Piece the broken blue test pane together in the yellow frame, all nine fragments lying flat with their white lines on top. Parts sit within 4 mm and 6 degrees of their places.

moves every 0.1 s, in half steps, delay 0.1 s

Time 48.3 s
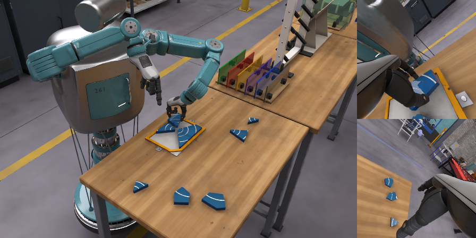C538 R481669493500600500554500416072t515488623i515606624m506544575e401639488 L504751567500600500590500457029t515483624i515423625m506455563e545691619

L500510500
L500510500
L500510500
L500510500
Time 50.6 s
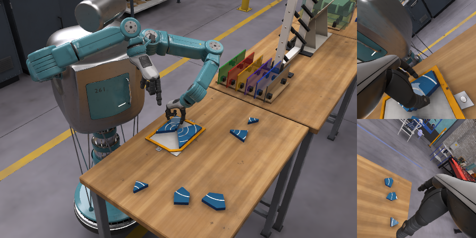C538 R481669493500600500554500416072t515488623i515606624m506544575e401639488 L503754568500600500590500457035t515487624i516419625m506455563e545693619

L514460462500474500500t501511500i500491500
L521470437500456500500t500514500i499486500m500500506e504486487
L528482416499440502500t500514500i500486500m500500506
L533492399500428500500
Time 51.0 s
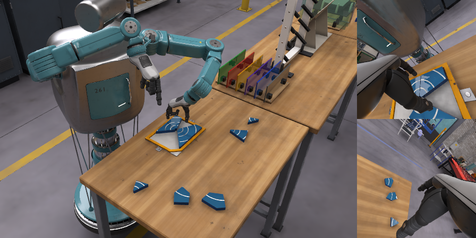C538 R481669493500600500554500416072t515488623i515606624m506544575e401639488 L506747559500600500598500479053t515500625i515406626m506456570e546690618

L539498386498418499500i500497500m500500503
L541500381498412499500
L541500379498410499500e500500465
L542500377498410499500e498498458
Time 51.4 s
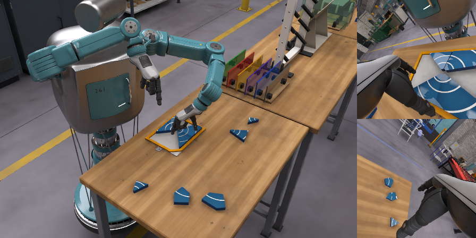C538 R481669493500600500554500416072t515488623i515606624m506544575e401639488 L514747536500600501593500537063t515506625i515400625m506456574e546691612

L542500377498410499500e496498451
L540500376498410499500e494498444
L540500376498410499500e491496434
L542500377496410499500e485494424
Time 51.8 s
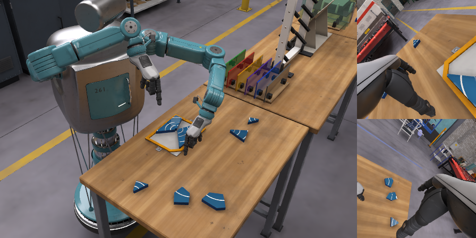C538 R481669493500600500554500416072t515488623i515606624m506544575e401639488 L523747510499600501552499585063t515506625i515401626m506456574e545690601

L542500377497412497500
L538500382497416497500
L535500392499422498500
L531500405499430498500
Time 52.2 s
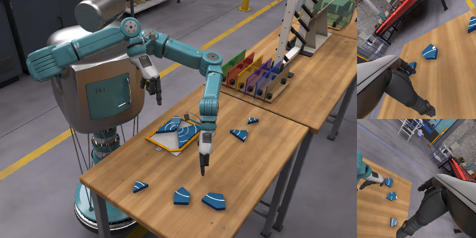C538 R481669493500600500554500416072t515488623i515606624m506544575e401639488 L531747486499600501494499600063t515506625i515401626m506456574e541690583

L526500420499440498500
L522500436499452498500
L518500449499462498500
L510502466499474498500
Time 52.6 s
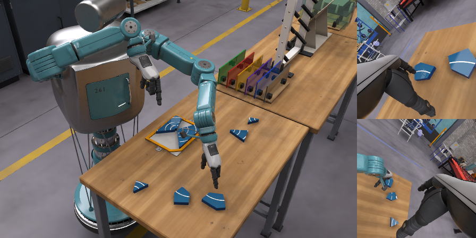C538 R481669493500600500554500416072t515488623i515606624m506544575e401639488 L536747470499600501456499590063t515506625i515401626m506456574e531690566

L505502485
hold
L500500500
hold
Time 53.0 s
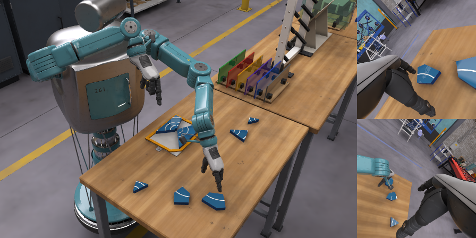C538 R481669493500600500554500416072t515488623i515606624m506544575e401639488 L538747467499600500448500586063t515506625i515401626m506456574e527690561

B500500501
B499500508
B496501522
B494501537
B492502550
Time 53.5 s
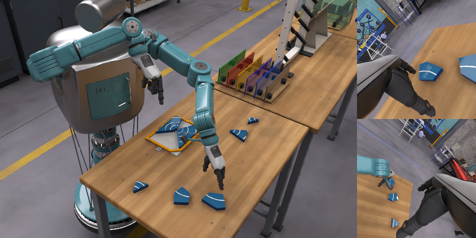C538 R483669495500600500556500417072t515488623i515606624m506544575e404639488 L541747471500600500446500584063t515506625i515401626m506456574e527690565

B490502560
B488502567
B488502571
B488502571
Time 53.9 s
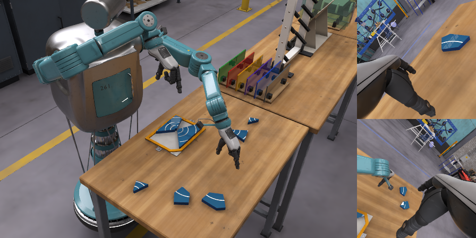C538 R498669513500600500570500429072t515488623i515606624m506544575e420639492 L558747499500600500432500574063t515506625i515401626m506456574e529690589

B489502567
B490501559
B492501548
B494501535
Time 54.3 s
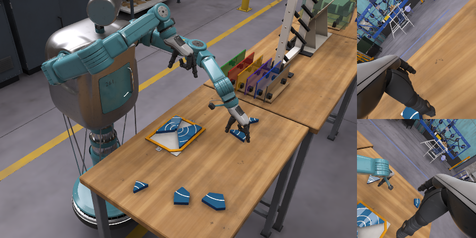C538 R510669537500600500583500444072t515488623i515606624m506544575e438639501 L572747536500600500419500558063t515506625i515401626m506456574e525690618

B497501521
hold
hold
hold
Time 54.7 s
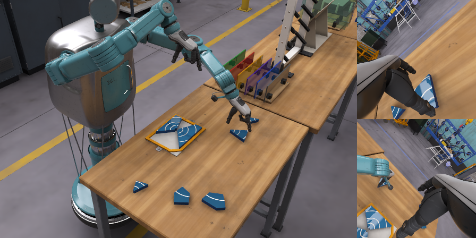C538 R513669546500600500587500450072t515488623i515606624m506544575e444639505 L575747549500600500415500552063t515506625i515401626m506456574e522690627

hold
hold
L501510502
L503518505500498500500
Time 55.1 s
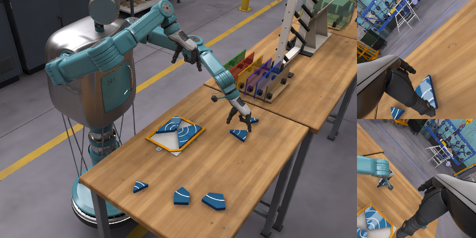C538 R513669545500600500587500450072t515488623i515606624m506544575e444639504 L575747549500600500415500553063t515506625i515401626m506456574e522690627

L503528509
L505532512500498500500
L503534509
L501530504
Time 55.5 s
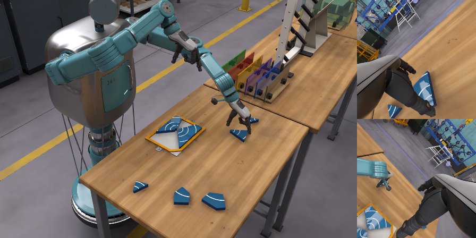C538 R513669545500600500587500450072t515488623i515606624m506544575e444639504 L575752550500600500414500552063t515506625i515401626m506456574e522693627

L500524500
L501516498
L500510500
hold
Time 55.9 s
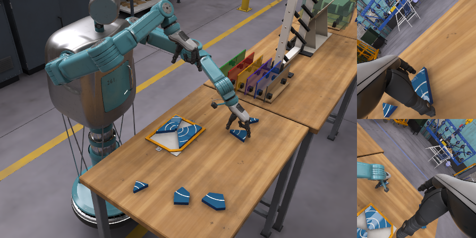C538 R513669545500600500587500450072t515488623i515606624m506544575e444639504 L576757551500600500414500551063t515506625i515401626m506456574e521695627

L500500500
Lt500498500i500502500
Lt500492500i500508500
Lt500489500i500511500
Lt500499500i500499500
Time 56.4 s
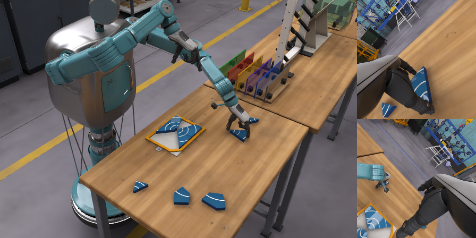C538 R513669545500600500587500450072t515488623i515606624m506544575e444639504 L576757551500600500414500551054t515501625i515407626m506456574e521696627

Lt500497501i500503501m500500499
Lt500491501i500509501m500500497
Lt500487500i501514500
Lt500488500m500500497
Lm500500497
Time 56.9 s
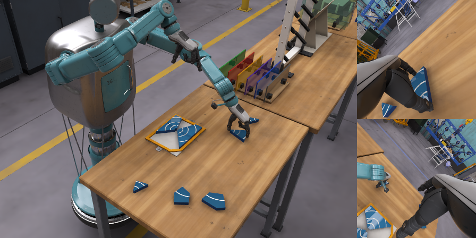C538 R513669545500600500587500450072t515488623i515606624m506544575e444639504 L576757551500600500414500551051t515498625i515409626m506456572e521696627

Lm500500497
Lt501488501m500500497
Lm500500497
L500490500
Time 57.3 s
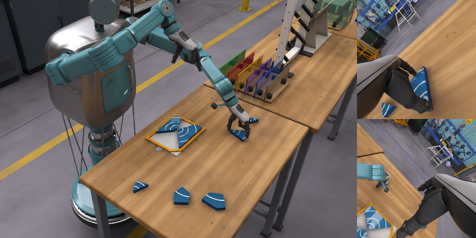C538 R513669545500600500587500450072t515488623i515606624m506544575e444639504 L576757551500600500414500551050t515498625i515410626m506456568e521696627

L498474501501498498500m500500497
L487460502501492498500
L467452505500480500500
L443460510500464500500m500499498e509476519
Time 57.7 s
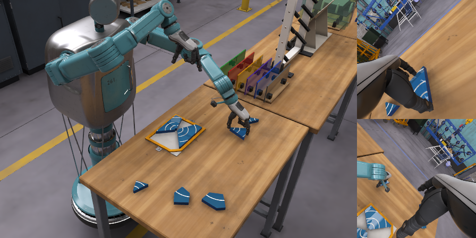C538 R513669545500600500587500450072t515488623i515606624m506544575e444639504 L575753551500600500413500549050t515498625i515409626m506456565e522694628

L416474514500450500500e505484510
L399488517500438500500e500496494
L383496519500428500500
L377500521502424501500
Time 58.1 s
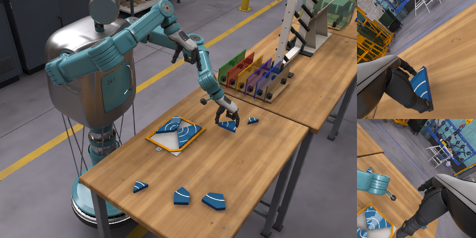C538 R513669545500600500587500450072t515488623i515606624m506544575e444639504 L559747553501600499402501519051t515498625i516409626m506455563e523691631

L375500520501424502500e479522446
L379500520501426502500e479506439
L388502518502432501500e479488437
L401504516504440501500e481472440
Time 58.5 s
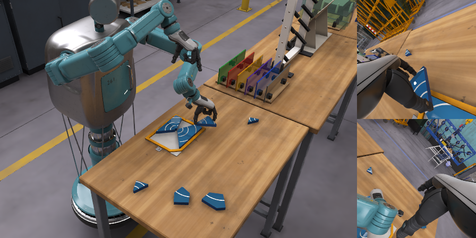C538 R513669545500600500587500450072t515488623i515606624m506544575e444639504 L534747557500600499406500466051t515498625i516409626m506455563e519694621

L416508514504448501500e482464449
L436512512502458501500e485474460
L453518509502470501500e487492473
L474518504501482502500e490504484
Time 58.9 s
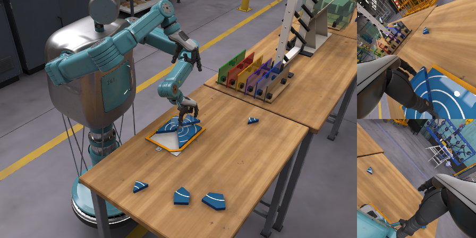C538 R513669545500600500587500450072t515488623i515606624m506544575e444639504 L517748560501600500425501434051t515498625i516409626m506455563e516688611

L487510502e495506494
Le499500498
hold
hold
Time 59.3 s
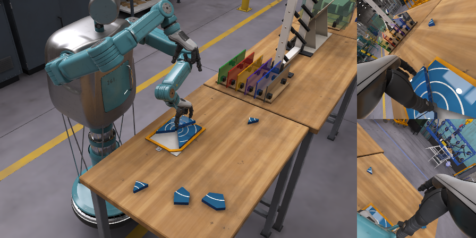C538 R513669545500600500587500450072t515488623i515606624m506544575e444639504 L513751561500600500430500428051t515498625i516409626m506455563e515689609

L500500500
L500502500
L500504500e501490498
L500506500e501488498
L500506500e499486496
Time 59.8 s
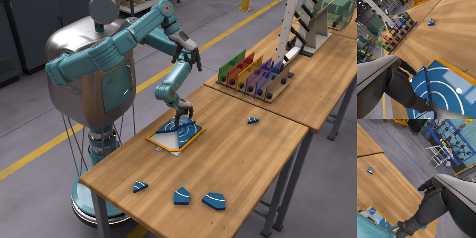C538 R513669545500600500587500450072t515488623i515606624m506544575e444639504 L513751561500600500430500428051t515498625i516409626m506455563e515688609

L500510500e499490496
L500510500e499490496
L500512500t502488500e499492496
L502510501e499492498
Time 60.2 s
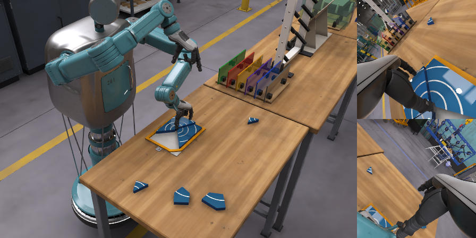C538 R513669545500600500587500450072t515488623i515606624m506544575e444640504 L513753561500600500430500428051t515498625i516409626m506455563e515686608

L500508500e499496498
L500504500
L500506500
hold
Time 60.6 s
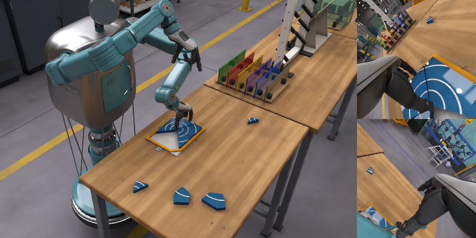C538 R513669545500600500587500450072t515488623i515606624m506544575e444640504 L513755561500600500430500428051t516498625i516409626m506455563e515685608

L500504500
hold
L500500500
hold
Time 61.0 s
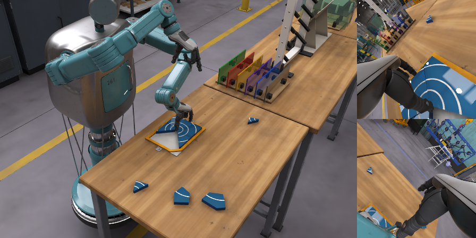C538 R513669545500600500587500450072t515488623i515606624m506544575e444639504 L513756561500600500430500428051t516498625i516409626m506455563e514686608

hold
Lt500494501i500506501
L502500501t500499500i500500501
Lt500501500i500499500
Lt500502500i500499500
